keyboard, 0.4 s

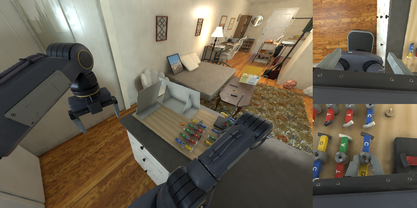R 480 645 462, -54 77 34, 54 1 84, 26. L -204 294 265, 0 100 0, 80 0 60, 110. Base. Camera 701, 0 62 78, 100 0 0

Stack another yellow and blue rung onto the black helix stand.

R> d5 r68 s5 e17 x26
